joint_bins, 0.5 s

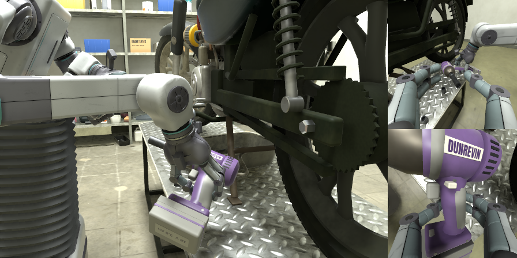R joints -9 64 18 131 63 -63 61, 560 -414 111, 35 24 -90, 81 -57 16, 32, tips 0 -22 144, 12 27 147, -12 27 147. L joints 53 13 -87 130 -25 -61 133, 446 -210 299, 59 -77 -27, -81 -58 -11, 44, tips 0 31 145, 12 -30 147, -12 -30 147. Torso joints 32. Camera 399 -993 388, 23 95 -23, 97 -24 -1

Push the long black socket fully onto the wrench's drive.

157 166 72 118 87 153 114 34 128 128 128 128 128 128 128 128 128 128 128 128 128 128 128 128 89 128 128 128 128 128 128 128 128 128 128
